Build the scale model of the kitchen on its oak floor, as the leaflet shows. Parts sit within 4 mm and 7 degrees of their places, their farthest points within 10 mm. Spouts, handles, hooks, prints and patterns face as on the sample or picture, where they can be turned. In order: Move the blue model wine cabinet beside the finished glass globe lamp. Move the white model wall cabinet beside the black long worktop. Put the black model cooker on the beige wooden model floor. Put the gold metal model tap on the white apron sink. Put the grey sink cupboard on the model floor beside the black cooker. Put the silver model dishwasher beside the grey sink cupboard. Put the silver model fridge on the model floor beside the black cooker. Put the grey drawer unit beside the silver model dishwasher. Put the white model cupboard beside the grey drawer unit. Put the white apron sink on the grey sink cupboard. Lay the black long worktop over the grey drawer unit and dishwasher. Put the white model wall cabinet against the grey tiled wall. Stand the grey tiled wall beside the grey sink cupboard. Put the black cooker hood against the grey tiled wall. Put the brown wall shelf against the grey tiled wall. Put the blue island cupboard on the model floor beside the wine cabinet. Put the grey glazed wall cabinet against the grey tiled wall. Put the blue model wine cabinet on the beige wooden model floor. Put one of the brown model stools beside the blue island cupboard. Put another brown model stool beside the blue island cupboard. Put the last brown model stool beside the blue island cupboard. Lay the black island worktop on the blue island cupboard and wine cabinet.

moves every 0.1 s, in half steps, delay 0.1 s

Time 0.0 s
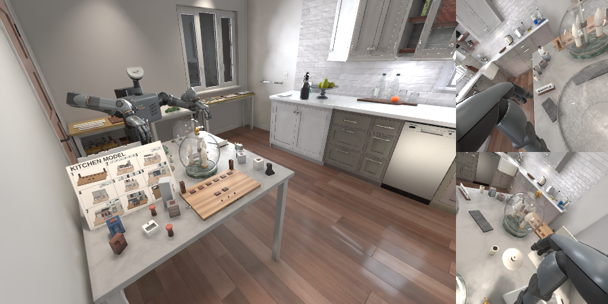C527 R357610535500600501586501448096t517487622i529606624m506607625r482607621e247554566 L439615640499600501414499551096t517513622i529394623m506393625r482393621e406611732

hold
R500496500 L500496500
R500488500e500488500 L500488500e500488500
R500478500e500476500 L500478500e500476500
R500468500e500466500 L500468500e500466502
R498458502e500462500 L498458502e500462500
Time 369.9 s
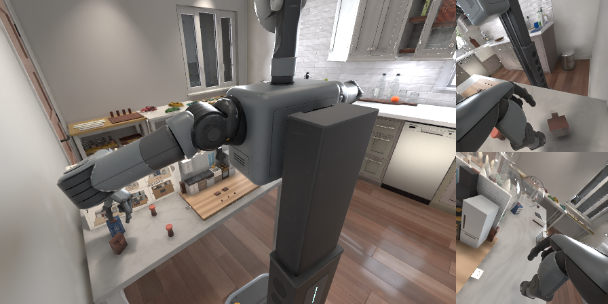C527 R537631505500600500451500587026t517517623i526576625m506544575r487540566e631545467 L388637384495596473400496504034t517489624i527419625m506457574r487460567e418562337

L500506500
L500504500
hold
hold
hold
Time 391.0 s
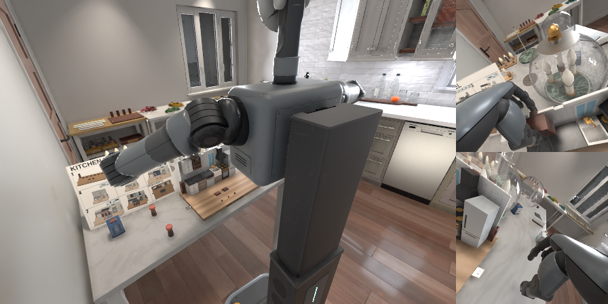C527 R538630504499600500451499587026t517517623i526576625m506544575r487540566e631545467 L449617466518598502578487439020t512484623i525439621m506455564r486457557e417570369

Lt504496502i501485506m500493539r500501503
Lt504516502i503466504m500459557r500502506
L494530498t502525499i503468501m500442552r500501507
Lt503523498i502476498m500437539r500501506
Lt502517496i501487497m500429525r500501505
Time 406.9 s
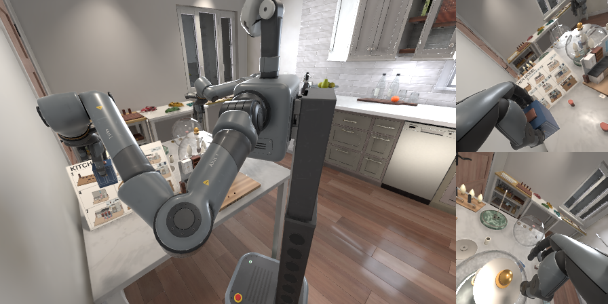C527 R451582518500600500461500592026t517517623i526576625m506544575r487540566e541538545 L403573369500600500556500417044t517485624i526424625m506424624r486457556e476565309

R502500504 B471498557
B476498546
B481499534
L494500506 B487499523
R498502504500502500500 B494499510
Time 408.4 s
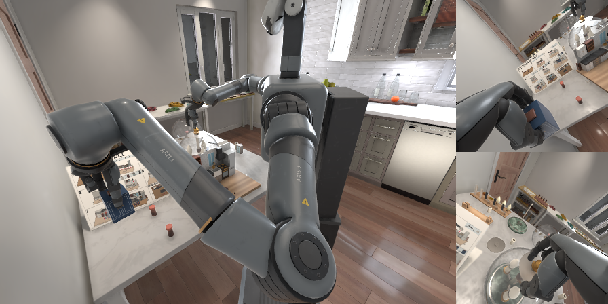C527 R447582495499600500445500583026t517517623i526576625m506544575r487540566e528537537 L428572339500600500570500429044t516485623i526424625m506424625r486457556e517565291

hold
hold
hold
hold
R498500500
R492496499498494504500
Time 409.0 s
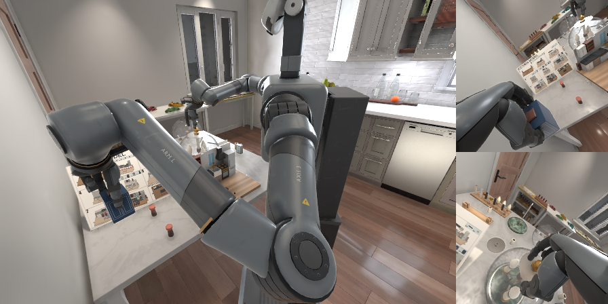C527 R447582495499600500445500583026t517517623i526576625m506544575r487540566e528537537 L428572338500600500570500429044t516485623i526424625m506424625r486457556e517565291

R480488495499488510500e506506502 Le500500500
R466480494499480518500e508514501
R453470491500472524500e514518503
R443458492502464530500e516518503
R439444494508456538500e524518504
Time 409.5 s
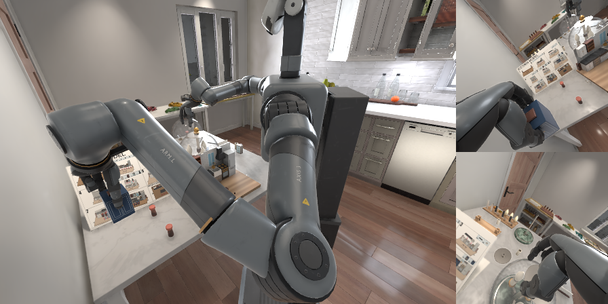C527 R439578493487599498434493574026t517517623i526576625m506544575r487540566e530540537 L428572338500600500570500429044t516485623i526424625m506424625r486457556e517565291

R442428496517452543500e532524506
R446412497527448548500e532524504
R456400501539448552500e536526504 Lt503478496m500511497
R472394502553448553500e538526502
R486396503563452552500e540522501
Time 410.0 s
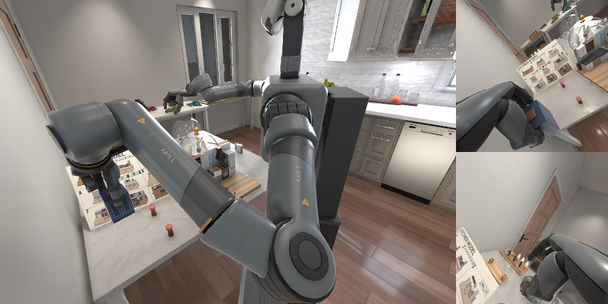C527 R422556492450586502419452533026t517517623i526576625m506544575r487540566e537546538 L428572338500600500570500429044t516485623i526424625m506424625r486457556e517565291

R502406502573456552500e546524501
R516422499583460547500e546522499
R524440498587466541500e548520499
R530458496586472537500
R532476492586476531500
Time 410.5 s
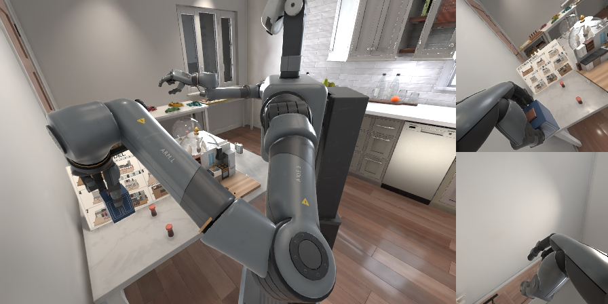C527 R422532493414546522449426456026t517517623i526576625m506544575r487540566e549550539 L428572338500600500570500429044t517485624i526424625m506424625r486457556e517565291

R530492492582480525500
R528504492573482519500
R526510494563486514500
R520512497551490511500
R514512497539492508500
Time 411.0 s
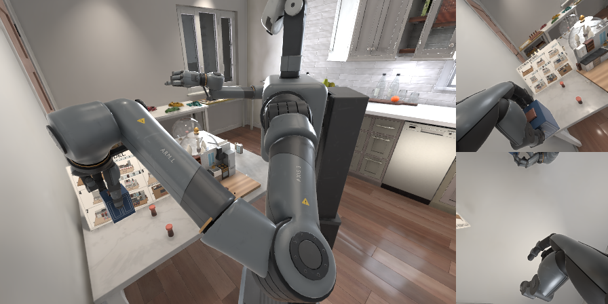C527 R430528491403507524475468408026t517517623i526576625m506544575r487540566e559552538 L428572338500600500570500429044t517485624i526424625m506424625r486457556e517565291

R508510498522494503500
R504504498
R502500500502500500500
hold
hold
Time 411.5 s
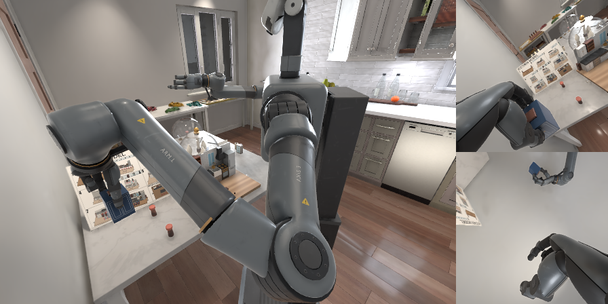C527 R432529491402499520480486403026t517517623i526576625m506544575r487540566e562552538 L428572338500600500570500429044t517485624i526424625m506424625r486457556e517565291

R500500500
R500500500502498500500
R504504500508498501500
R510508497520496505500
R516514495536492506500
R522524497548488505500
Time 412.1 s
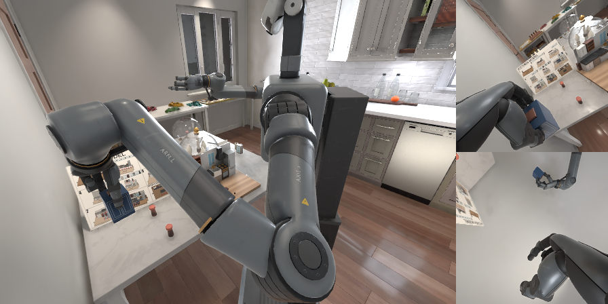C527 R433530490402496518482494402026t517517623i526576625m506544575r487540566e563552537 L428572338500600500570500429044t517485624i526424625m506424625r486457556e517565291

R528536500561486506500e524500495
R534550504572482503500e530502494
R539566514584480501500e530496492
R544580527592478496500e534490492
R551594545597474488500e536486492
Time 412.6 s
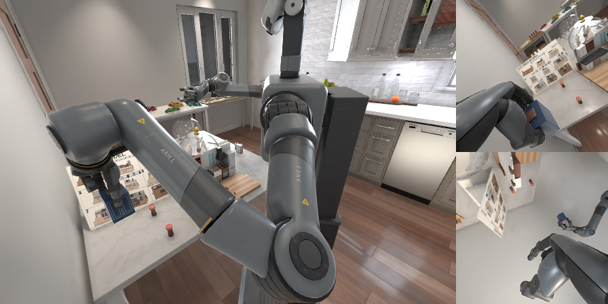C527 R441542490401486496496553415026t517517623i526576625m506544575r487540566e570552536 L428572338500600500570500429044t517485624i526424625m506424625r486457556e517565291

R560606566599472478500e538480492
R572610588600472470500e537478490
R585604607598474460500e539474490
R600594626593476450500e537472488
R613576635584478441500e533468490
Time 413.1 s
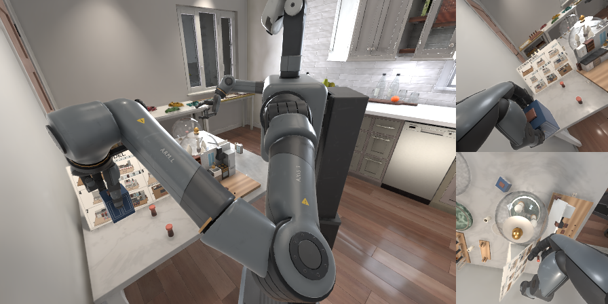C527 R459571509407524471527596494026t517517623i526576625m506544575r487540566e582548533 L428572338500600500570500429044t517485624i526424625m506424625r486457556e517565291

R623552637574484435500e529468490
R630530630564490432500e527468490
R630508618554496432500e521466491
R623492601544500437500e520468493
R611480581535504444500e516468493
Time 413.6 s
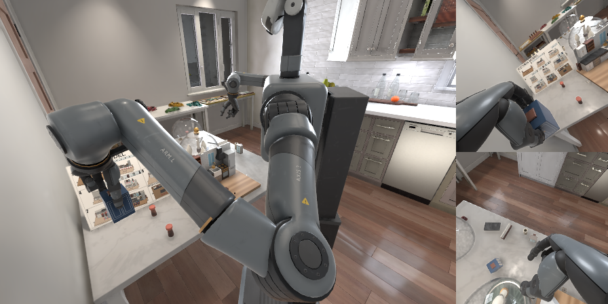C527 R495586546444583495568550554026t517517623i526576625m506544575r487540566e591541529 L428572338500600500570500429044t517485624i526424625m506424625r486457556e517565292

R594474560525506452500e512478495
R573472544518506463500e506480498
R552482529512506473500e504488498
R527488514507504486500
R508496505502502494500
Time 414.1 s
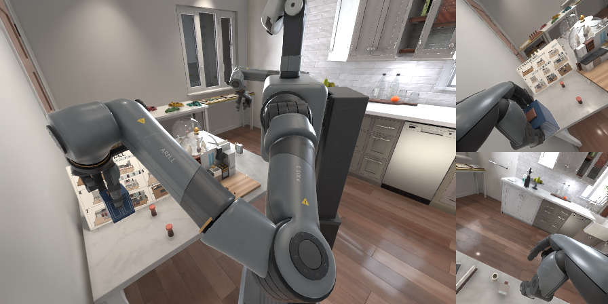C527 R520580563480597516582507557026t517517623i526576625m506544575r487540566e595536527 L428572338500600500570500429044t517485624i526424625m506424625r486457556e517565291

hold
hold
hold
R500520498t500497500i500503500
R500542498502500502500t500495500i500505500
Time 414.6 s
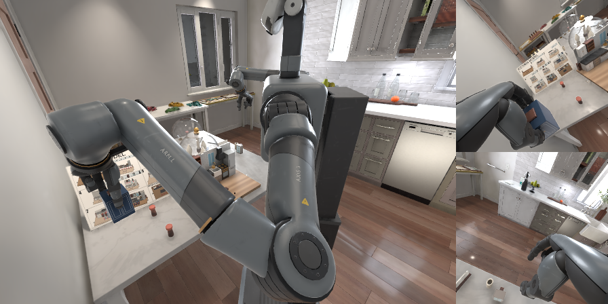C527 R521580564483597517582504557026t517517623i526576625m506544575r487540566e595535527 L428572338500600500570500429044t517485624i526424625m506424625r486457556e517565291

R500562500
R500574500e500518500
R500584502e496532502 Le500500500
R500590500e494524504
R500594500e484514507
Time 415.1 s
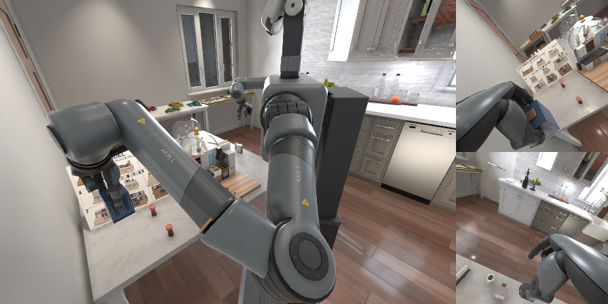C527 R521597564483597518582504556033t516512623i527580625m506544575r487540566e594539528 L428572338500600500570500429044t517485624i526424625m506424625r486457556e517565291

R500594500e485514509
R500592500e481518509
R500594500e473512514
R500590500e469514514
R500582500e477524509
